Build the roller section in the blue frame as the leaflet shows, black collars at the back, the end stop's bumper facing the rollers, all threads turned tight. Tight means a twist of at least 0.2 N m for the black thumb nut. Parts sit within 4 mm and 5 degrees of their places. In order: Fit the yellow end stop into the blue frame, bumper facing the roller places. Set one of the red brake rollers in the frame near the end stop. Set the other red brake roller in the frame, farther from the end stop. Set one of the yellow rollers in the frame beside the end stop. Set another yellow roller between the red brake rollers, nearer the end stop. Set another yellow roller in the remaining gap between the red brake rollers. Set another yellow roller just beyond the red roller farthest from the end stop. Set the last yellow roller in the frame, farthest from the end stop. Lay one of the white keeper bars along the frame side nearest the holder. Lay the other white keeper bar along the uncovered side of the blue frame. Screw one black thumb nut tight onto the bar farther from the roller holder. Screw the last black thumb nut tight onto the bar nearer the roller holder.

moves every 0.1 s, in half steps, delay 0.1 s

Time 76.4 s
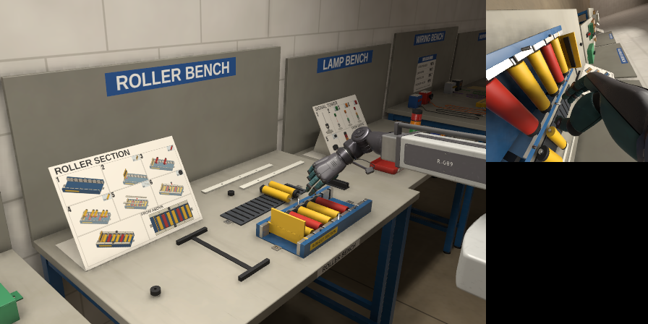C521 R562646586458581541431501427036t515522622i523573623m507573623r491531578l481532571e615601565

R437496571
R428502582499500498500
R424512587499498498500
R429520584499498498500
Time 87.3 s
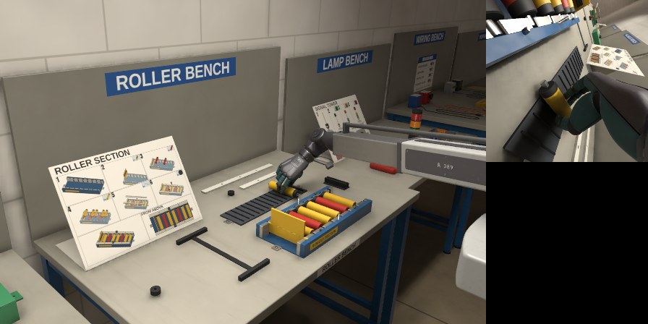C521 R542665627466589531433500426029t515524622i524568623m506567623r491532578l482532570e589616613

Rt505538481i498481494m499482491r500499496
R498498501t505538482i498479494m499481492r500499496l502500496
R498488501i497479494r500499496l501500496
R501472502500502500500t505537482r500499496
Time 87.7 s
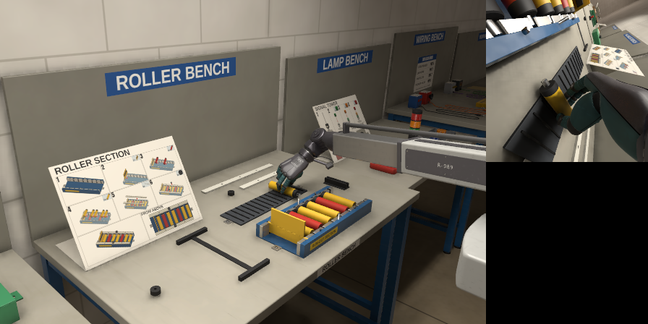C521 R542665627466589531433500426024t515527621i524567623m506566622r491531575l483531566e589616613

R504456499500508500500t504534484i497481495m499483493r500499496l501499496
R506446498500516500500t504530487i498484496m500485494r500499496l501500496
R510452493500530500500t503527489i498486496m500487495r500499496l501500496
R513468491500542500500t503524491i498487497m500489496r500499496
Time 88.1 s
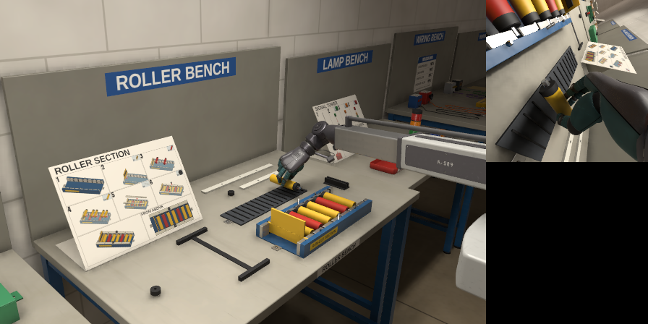C521 R543657627468589533428500431025t515527622i524567623m506566623r491529570l483531560e590608611

R512480492500548500500t502521492i498488497m499490496r500500496l500500498
R511490495500552500500t502520493i499489497r500500496
R513494494500556500500r500500496
R515494490500558500500t502523492i498487497m500489496
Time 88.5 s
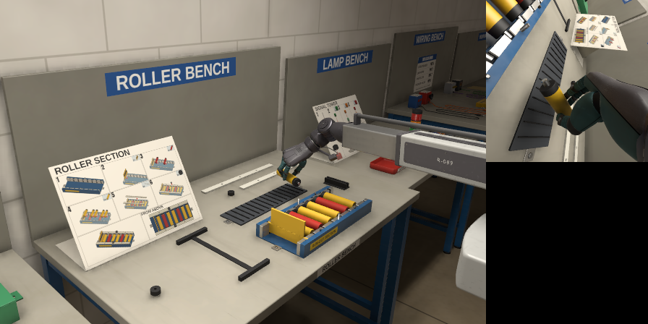C521 R546652626480589541410500456025t515527622i524568623m506567623r491529567l483531557e593603598

R519494489500558500500t503529488i498484496m499486494r500500497
R524496489502560499500t504533485i497482495m499484493
R527496487502560499500t504534485
R532496486500560500500i497481495m500483493
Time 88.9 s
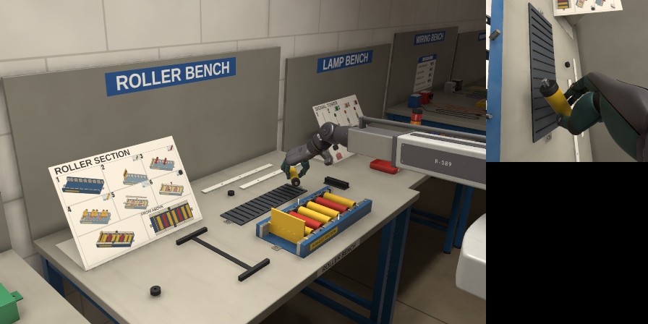C521 R551651624502589545400500505025t515527622i524567623m506566622r492528565l483531556e593602583

R536498485500560500500
R539498483502560499500
R545498484501560497500t503531487i499483495m499485494
R547498483499558498500t503528489i499485496m499487495
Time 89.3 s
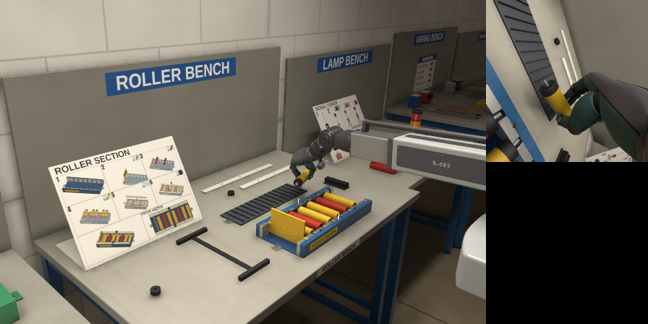C521 R560650620521589540412499548025t515527622i523567623m507566623r492528564l483531556e592602571

R545498484501558497500t502526491i499486497m499488496
R543500485501558497500t502524491i498487497
R543500488499558498500t502523492i498487497m499489496
R542500487499558498500t502521493i498488497
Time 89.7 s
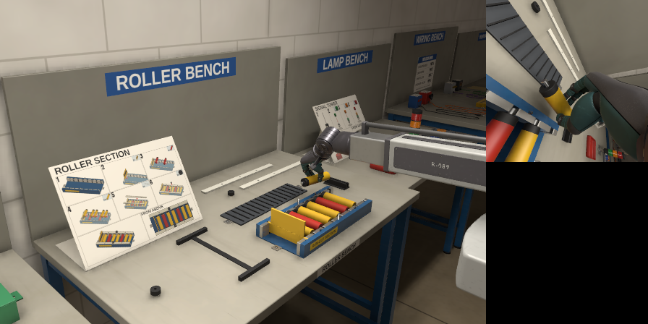C521 R570649616536589527442499581025t515527622i524567623m507566623r492528564l483531556e589601564

R544500487501560497500t502519494i498489498m499490497
R549502486498560497500m499491497
R546504486498560497500
R543504488498560497500
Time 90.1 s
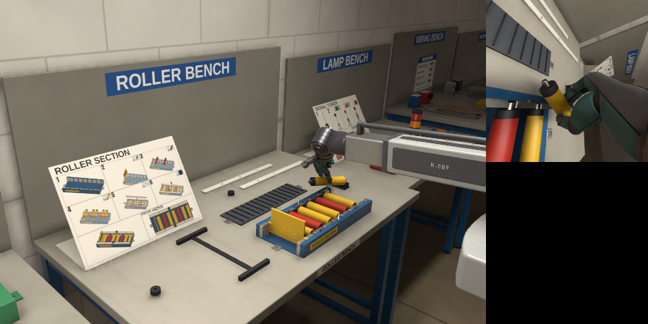C521 R580649612543590508482500598026t515526622i523567623m506566623r492528564l483531556e585601563

R539504490498560497500
R536506493499560498500t502519494i499490498
R533508492499562498500m500492497
R530508494498560497500t502518495
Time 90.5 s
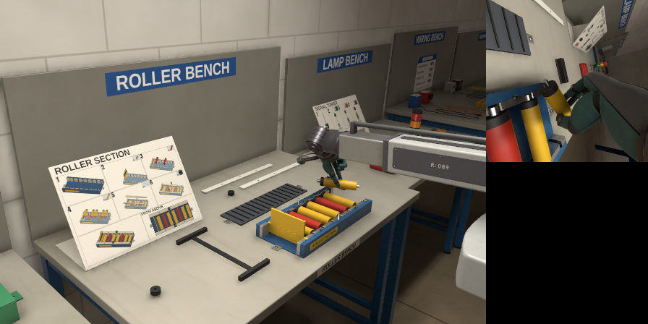C521 R589650608542590488527500596026t515526622i523568623m506566623r492528564l483531556e581602569

R525508495496552498500
R519510497497544499500
R517512496499530498500
R512512497499516498500
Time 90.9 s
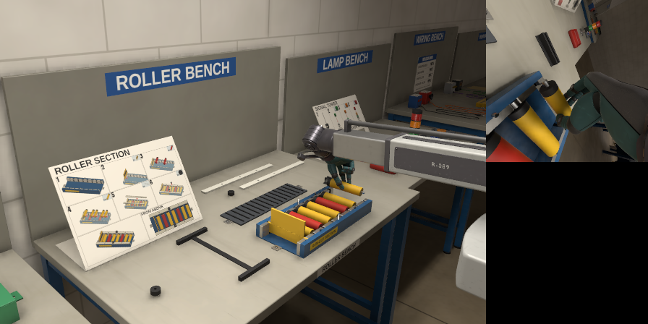C521 R594652606535590474559500580026t515526622i523568623m506566623r492528564l483531556e579603578

R506508498t501517495i499491498m500493497
R501502502t501516495
R499500503497500499500
Rt501518494i499490498m500492497
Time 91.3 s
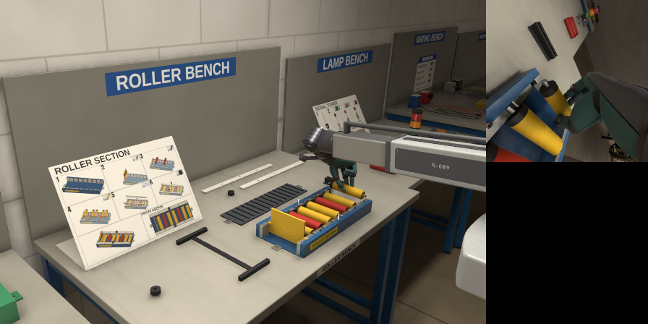C521 R596654606533589470568500573026t515526622i523568623m506566623r492528564l483531556e580605580

Rt502522492i499488497m500490496
R499506503499498498500t502523492
R499516503499496498500
R499522503499496498500t502524491i498487497m499489496
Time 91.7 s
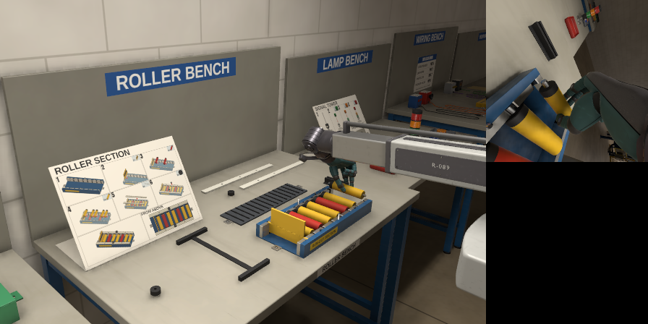C521 R596654606534589469568500574025t515526622i524567623m506566623r492528564l483531556e579606580

R498526501t502525491i498486497m499488496
R498524501t503526490
R501516502
R501508502t502525491
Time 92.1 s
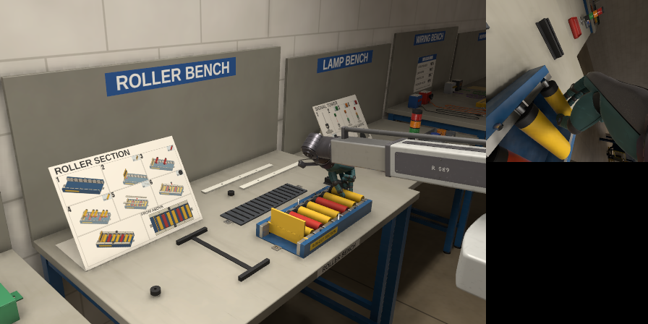C521 R596660606535588469566500575025t515526622i524567623m506566623r492528564l483531556e579610580

Rt502523492i498487497m500489496
Rt502521492i499488497m500490496
Rt501520493i499489497m500491496
Rt501515496i499492499m500494498
Rt500505499i499497500m500498500r500500499
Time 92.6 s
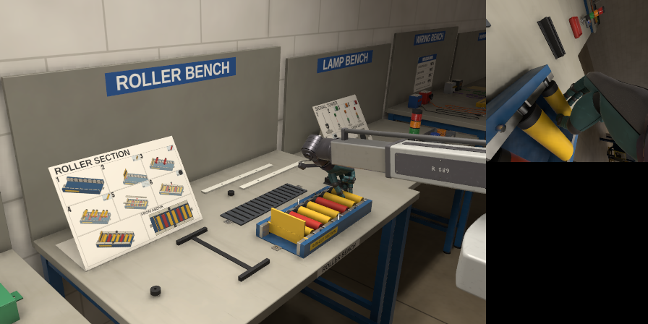C521 R596661606535588469566500575025t515526622i524567623m506566623r492528564l483531556e579611580

Rt499500500i499500500m500501500r500500501l500500501
Rt500499500i500501500r499500500l500500499
Rm500501500r500500499l501500500
Rt500500499i500501500m500501500r500500499l501500500
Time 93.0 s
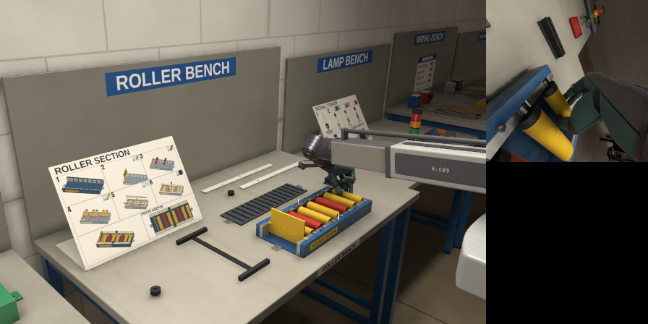C521 R596661606535588469566500575029t515524623i524569623m506568623r491528565l483531556e579611580

Rt500498500i500503500m500503500l500500501
Rt500496500i500504500m500505500r500500503l499500504
Rt500497500l500500505
Rt500499500r500502509l500500509
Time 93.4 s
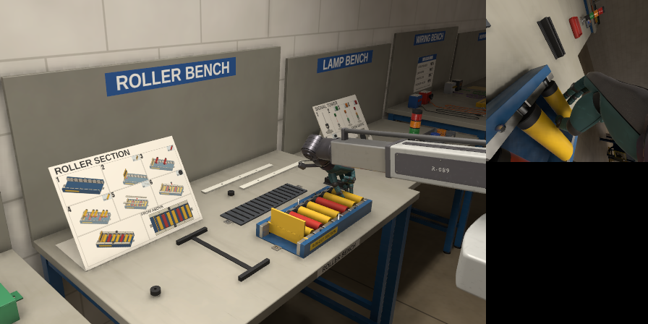C521 R596661606535588469566500575035t515522622i524572623m506571623r492528566l482531558e579611580

Rt500501500i500500499l500500508
Rr500501505l500501508
Rr500501503l500501505
R500490500r499501503l500502504
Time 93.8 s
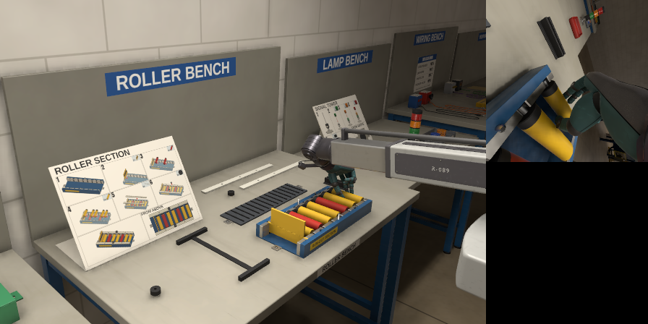C521 R596661606535588469566500575036t515522622i524573623m506573623r492530574l482531566e579611580

R500478500l500501502
R499460503l500501502
R499446503
R501454502
